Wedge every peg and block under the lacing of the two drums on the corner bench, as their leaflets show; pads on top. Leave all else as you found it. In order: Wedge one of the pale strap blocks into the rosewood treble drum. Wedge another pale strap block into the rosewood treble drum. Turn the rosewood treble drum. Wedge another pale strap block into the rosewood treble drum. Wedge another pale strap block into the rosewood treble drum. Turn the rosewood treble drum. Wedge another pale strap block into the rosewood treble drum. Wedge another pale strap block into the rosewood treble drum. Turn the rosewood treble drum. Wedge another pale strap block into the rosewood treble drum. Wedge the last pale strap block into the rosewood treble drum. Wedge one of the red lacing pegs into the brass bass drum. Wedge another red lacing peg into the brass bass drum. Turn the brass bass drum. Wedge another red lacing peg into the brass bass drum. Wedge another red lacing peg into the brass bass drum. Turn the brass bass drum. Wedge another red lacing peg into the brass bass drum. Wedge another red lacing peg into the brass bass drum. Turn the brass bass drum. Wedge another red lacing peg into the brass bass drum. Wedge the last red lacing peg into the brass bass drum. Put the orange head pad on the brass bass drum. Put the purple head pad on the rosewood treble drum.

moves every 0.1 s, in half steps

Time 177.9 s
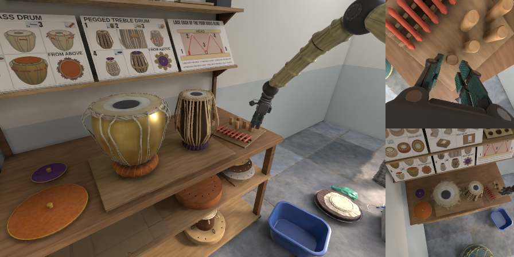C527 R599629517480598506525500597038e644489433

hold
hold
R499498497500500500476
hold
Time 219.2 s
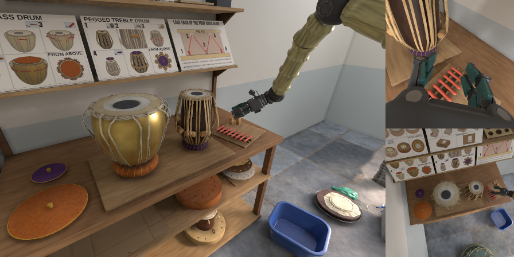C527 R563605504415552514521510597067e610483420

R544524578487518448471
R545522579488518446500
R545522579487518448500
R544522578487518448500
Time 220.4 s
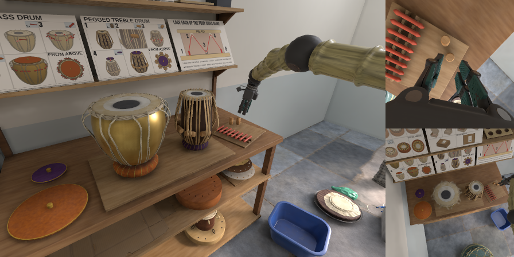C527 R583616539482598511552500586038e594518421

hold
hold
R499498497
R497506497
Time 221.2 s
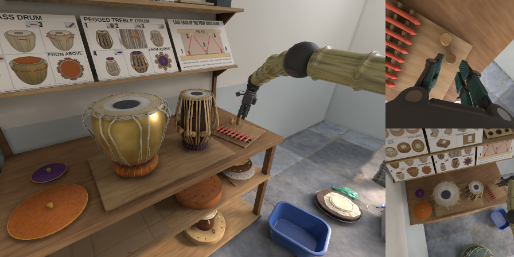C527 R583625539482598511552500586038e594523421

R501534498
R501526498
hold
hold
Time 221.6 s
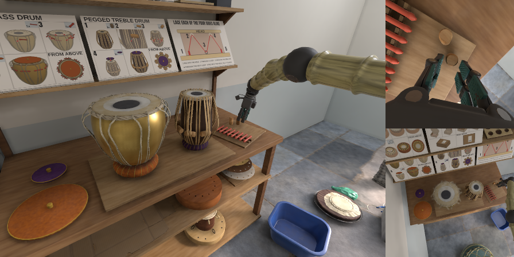C527 R583630539482598511552500586038e595527422

hold
R499498497
R499500497500500500476
R500500500
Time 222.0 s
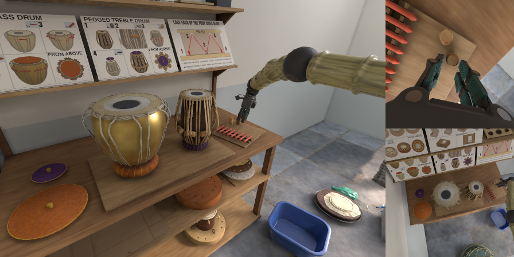C527 R583630539482598511552500586028e595527422

R500498500
hold
R499484497
R499458497
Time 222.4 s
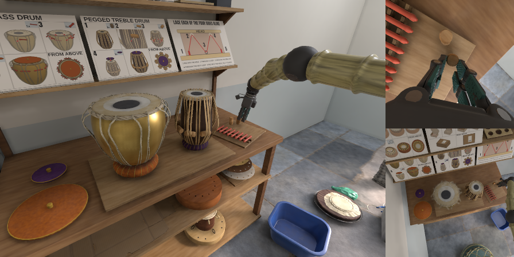C527 R583628539482598511552500586025e595527421

R499434497501498503500
R498420493500496504500e496438492
R492430482501488513500e502428494
R483456466505474527500e513422499
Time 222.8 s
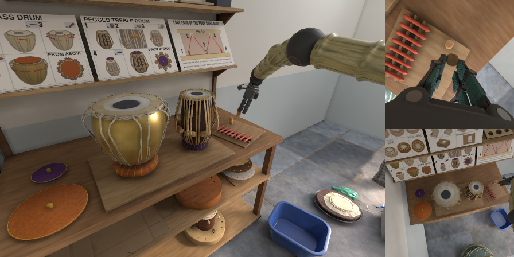C527 R582613536474596511545502589025e594513420

R479482454508466537500e527424502
R478490449508464541500
R478492449510466542500
R476492449516468542500
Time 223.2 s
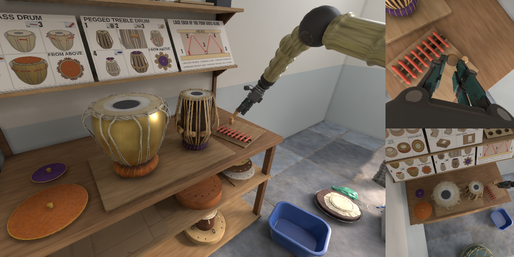C527 R577611526444583508520504598025e601498421

R475490448523470543500
R475488446526474544500
R477490447529478543500
R479492447532480540500
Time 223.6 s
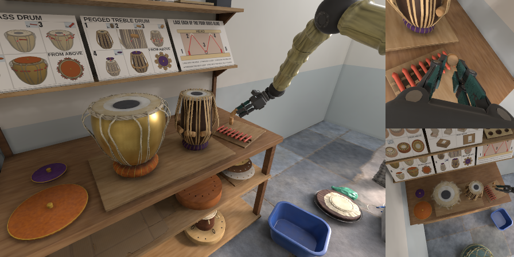C527 R572609516423563510504489599025e613489424

R478490449537486537500
R477490447542492537500
R476488444545498534500
R478490445547502528500
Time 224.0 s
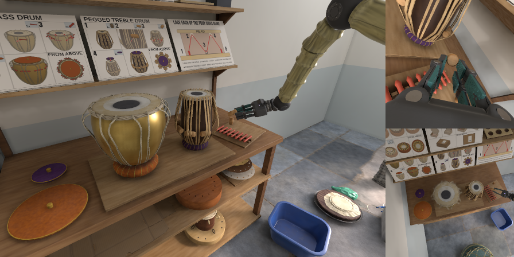C527 R568607504409536520504461592025e623486427

R476490444549508523500
R477490442551512517500
R477490442552518509500
R477490442551522502500
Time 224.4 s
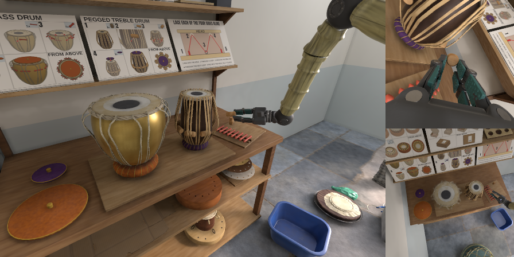C527 R562604491409512540520428566025e624485427

R477490442549524495500
R477490442548526490500
R477492442547526483500
R477492442544526478500
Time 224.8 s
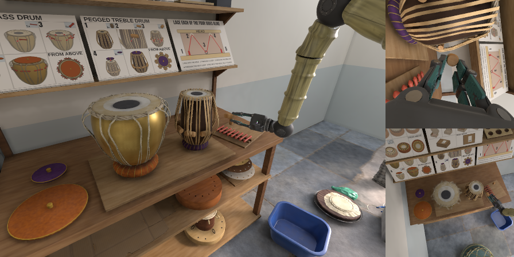C527 R557603478419502559521408532025e612484421

R476492444539526474500
R477492447536526471500
R481492453532524471500
R484494462525518477500e443496458
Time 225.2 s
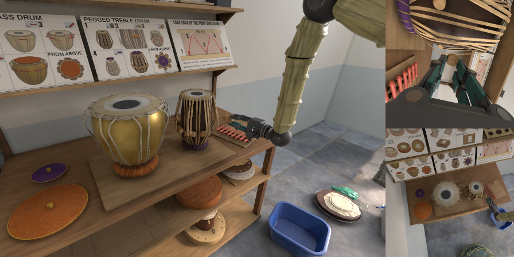C527 R554601467432501573504400505025e594482410

R489496477516512485500e467500475
hold
R498500499
hold
hold
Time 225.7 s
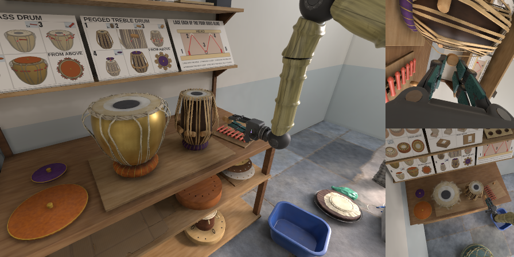C527 R553601465434500575500400500025e590481407

R489500513500504500500
R478500526500506500500
R470502529500504500500
R468502524500502500500
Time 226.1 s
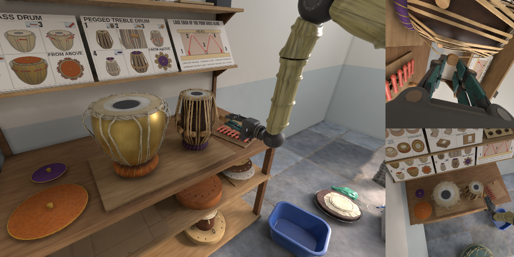C527 R548601470436500577500400500025e589482406

R467502520
R467502520
R473504522
R476502525
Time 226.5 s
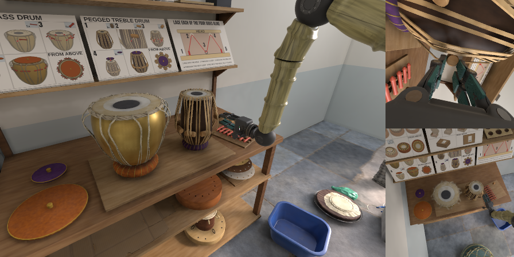C527 R542602475437500578500400500025e587484406

R481502529e505510508
R484504530
R487512529
R488522526
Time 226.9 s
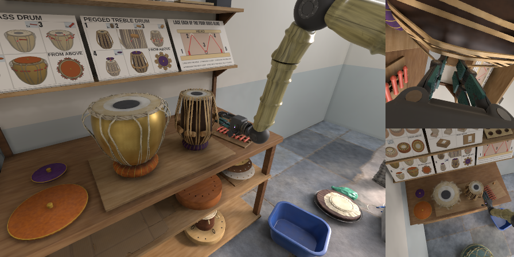C527 R538603481437500577500400500025e587487407

R490530520
R495532513
R498536506
R497534501
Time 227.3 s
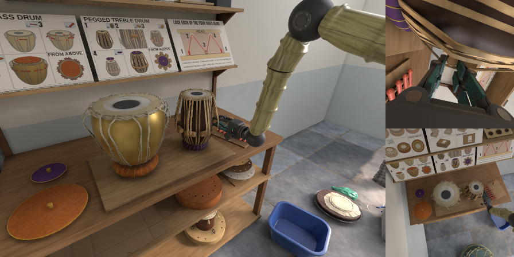C527 R536611485437500577500400500025e586495409

R499522497
R501508498
hold
hold
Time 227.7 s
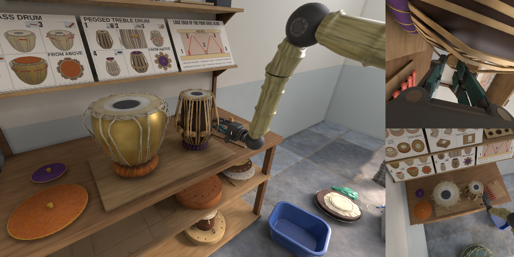C527 R536613485437499578501400500025e585498410

hold
hold
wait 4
R501500498500500500513
hold
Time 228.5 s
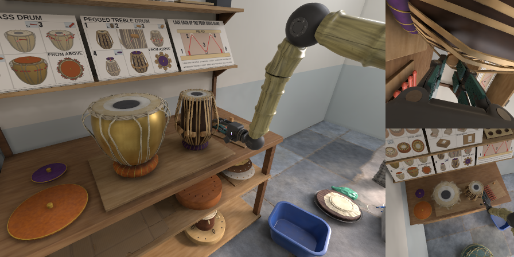C527 R536614484437500578501400500030e585498410

hold
R500498500
hold
R511498489
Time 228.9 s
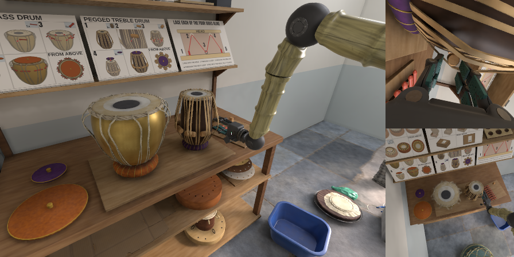C527 R536614484437500578500400500038e586498410

R527498474e507488503
R551492472e518482509
R572484484500500500500e527476512
R577486505490504498500e539464515
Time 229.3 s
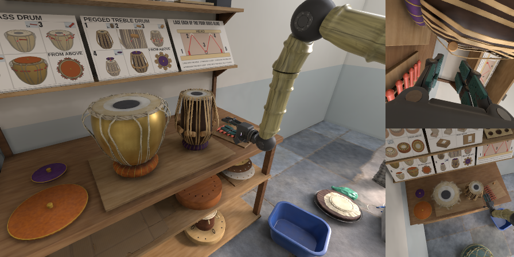C527 R547612480437500578500400500038e589494412

R571492528475510497500e549450516
R552496549463516495500e556442515
R530504556455520494500
R520508561451522495500
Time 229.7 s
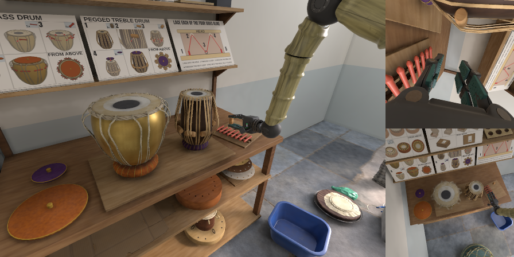C527 R558612489446522581499403525038e600483414

R518508560449522498500
R518508560449520500500
R520508561449520500500
R519508563448520502500e576484526
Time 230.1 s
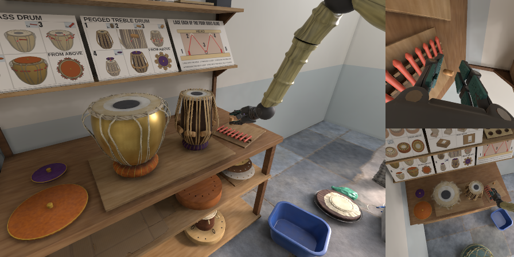C527 R563614505460555573506422562038e612475417

R517506562449518506500e584496533
R518508560450516509500e582512537
R519508563448516508500
R519508565448514508500
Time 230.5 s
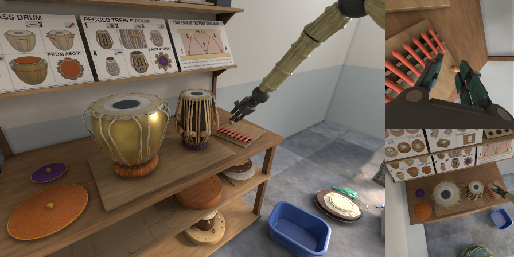C527 R566616519464577552520451585038e630477425

R518506566449512511500
R521508570449510511500
R522508572449510511500
R519508565458506510500
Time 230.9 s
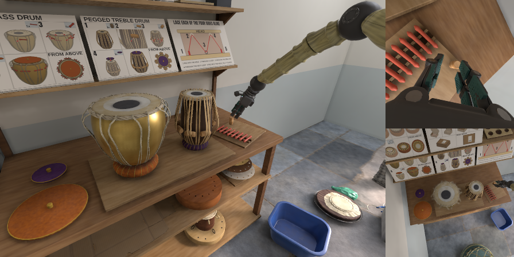C527 R571618534461589524530488595038e642494434

R515504551469504508500
R511500528482502504500
R502498507
hold
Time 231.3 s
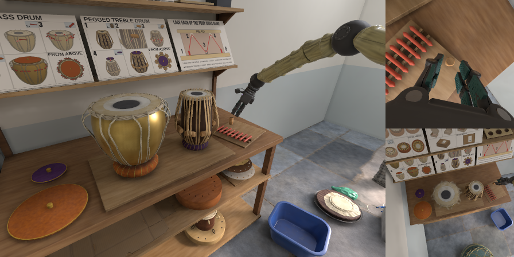C527 R573618540458590513531500595038e642507437

hold
R500516500
R501532503
R502538501
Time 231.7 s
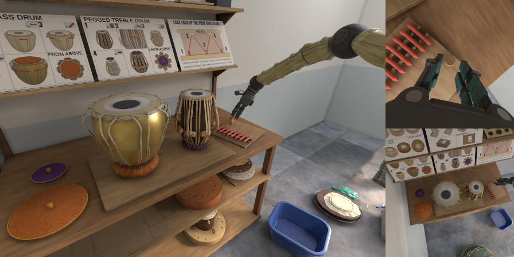C527 R573622540458590514531500595038e642510438

R502536501
R500532500
R499528497
R499516497
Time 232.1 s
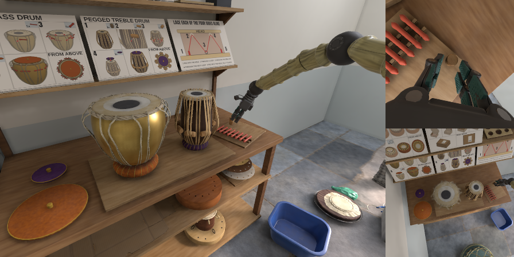C527 R573629540458590514531500595038e641515439

R501506498
hold
hold
R498498499500500500476
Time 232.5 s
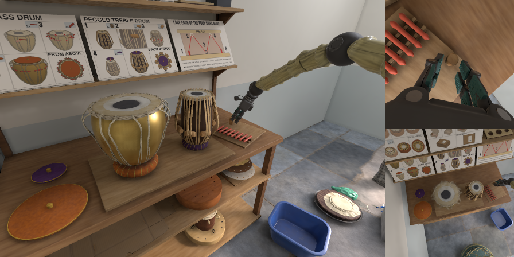C527 R573630540458590514531500595038e641516439

hold
hold
R501498498
R501482498
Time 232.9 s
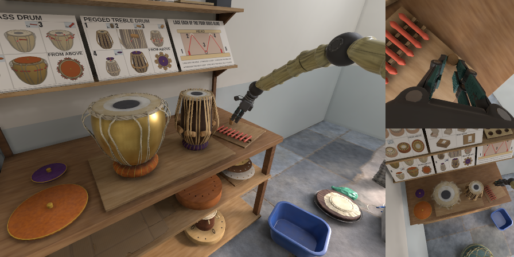C527 R573630540458590514531500595025e641516439

R501456498
R496432492502500501500
R493420485504500500500
R484432462514496497500
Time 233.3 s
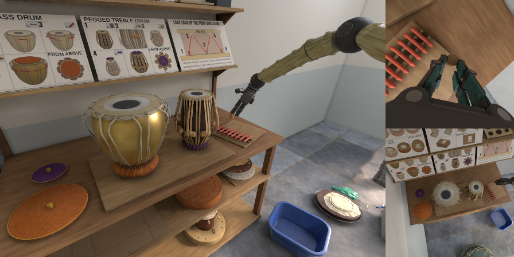C527 R572616538458589517531496595025e643504437

R471462434525494496500e498392471
R463486411534494495500
R462492401539492493500
R464494397541492494500
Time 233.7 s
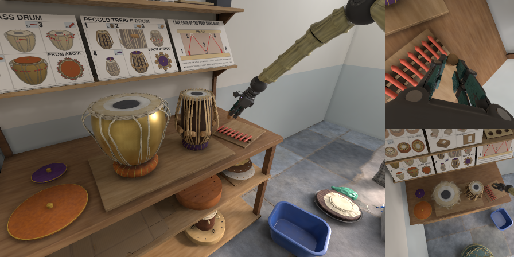C527 R565613522460585535526474593025e641482430

R468492396540494496500
R469492395542496496500
R471490395543496494500
R473490394544498495500e379462429
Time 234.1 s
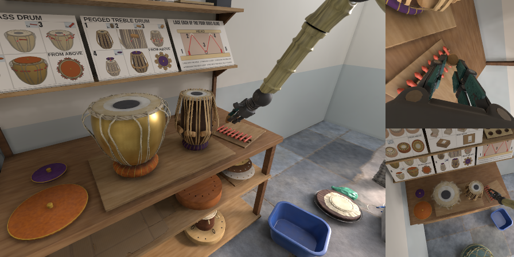C527 R558611496460569561520442579025e624467418

R475488395544500495500e372478425
R478488398545500493500e364494419
R478486398545502493500e360506412
R476486393547504494500e358524407
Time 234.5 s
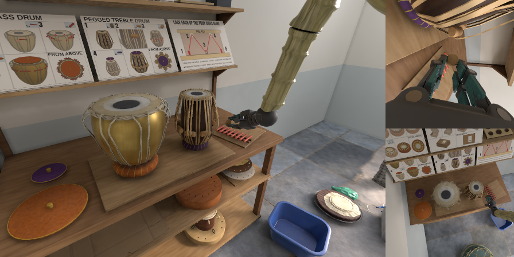C527 R554607473462547580518419556025e597464401

R476484393548506492500e359536398
R471484395548510490500e364548394
R461482398547512488500e386554404
R449484407544516484500e428550446
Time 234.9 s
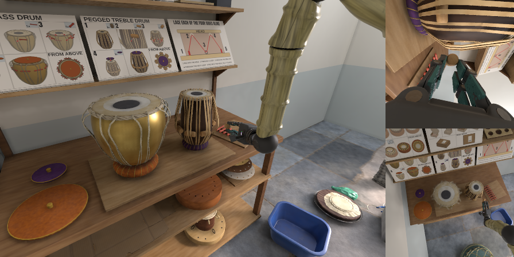C527 R548603450470519594513404524025e570472380

R433486417540518483500e466548489
R426492434532520482500e486548516
R428496454523518483500e495544526
R444496473515512488500e491534512
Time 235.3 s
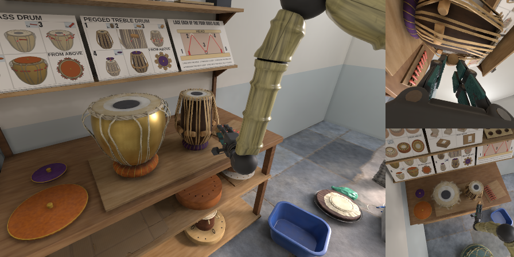C527 R533601437485501599502400502025e565481380

R470500489e491518501
R489500496503500499500e497506501
R498500499500500500500e501502503
hold
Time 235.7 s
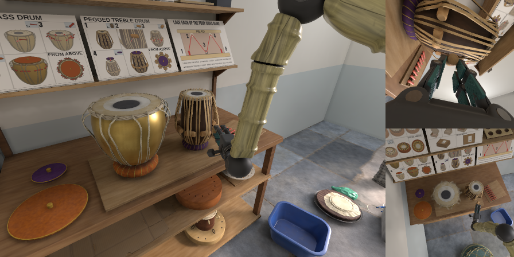C527 R531601436486499599500400500025e564483381

R499502508
R502502522
R503504537
R499506542
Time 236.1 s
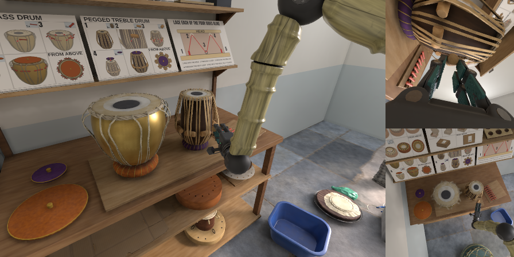C527 R532601441486499599501400499025e565484382

R494504540
R492502538
R493502536
R500502534
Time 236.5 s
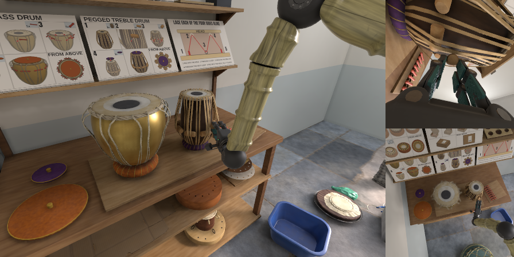C527 R530602450486499599501400500025e566486385

R504502536
R508504535
R512508532
R512514530
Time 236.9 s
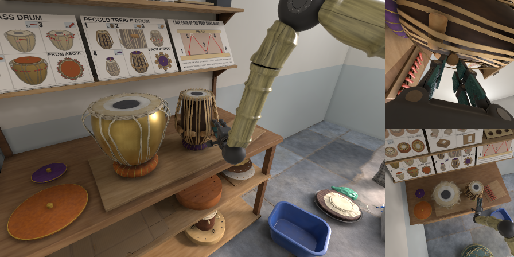C527 R532604458486499599501400500025e568487388

R510524525e507522522
R506532519
R504534512
R500538504
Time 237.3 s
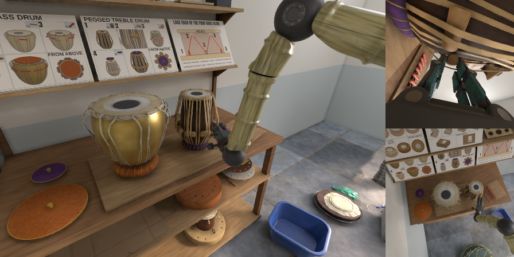C527 R533611462486499599501400500025e569493392

R500532500
R501518498
hold
hold
hold
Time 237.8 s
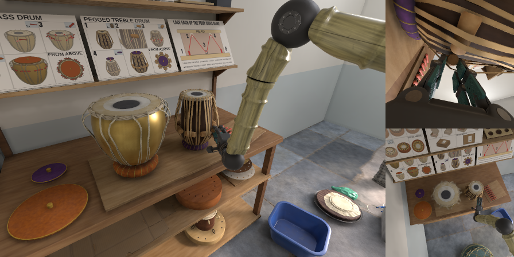C527 R533614462486499599501400499025e567497392

hold
hold
R501502498498500499513
hold
hold
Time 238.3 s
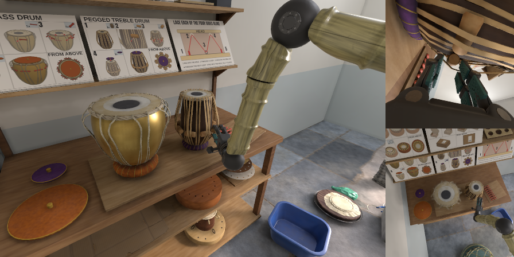C527 R533614462486500599501400500038e568497392

hold
R502498490
R501498468
R511494448
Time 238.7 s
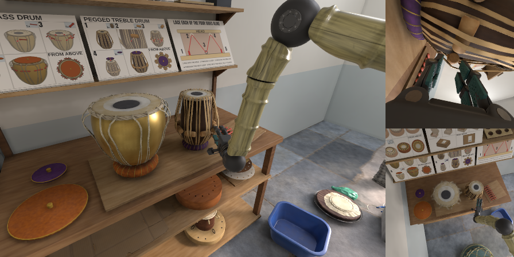C527 R534614457486500599501400500038e567497391

R533486435e497480486
R560482441496500499500e510464495
R583488465491498497500e524458509
R597492491483496494500e542452524
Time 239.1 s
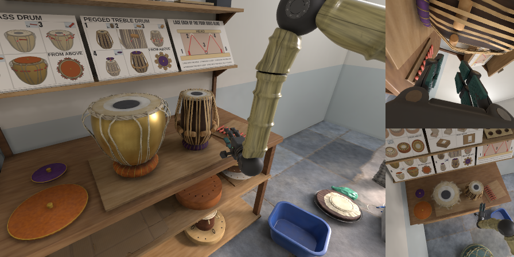C527 R548611447485505599499400505038e569490390

R601502514477494494500e560448539
R601504527473494492483e569446543
R603506532471494491500e576446543
R601506531471492491500e580448543
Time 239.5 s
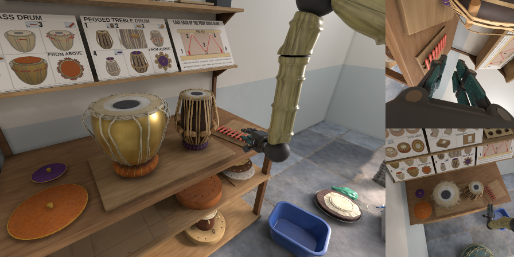C527 R570612453480526595492403524022e583478399

R602506529471492491500e586450543
R600506529471492491500e592450539
R598506530471494491500e596452536
R600506531471494491500e601452533
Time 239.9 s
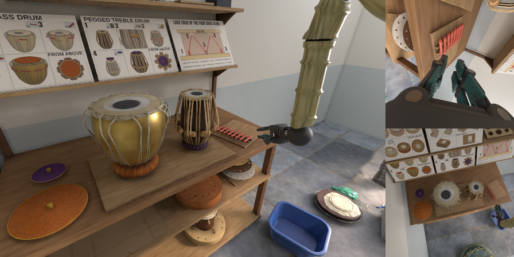C527 R589614459478544587485410541021e602468408

R600504529471492491500e607454529
R602504529471492491500e611458524
R600504529471494491500e612460520
R598506528471494491500e617464518
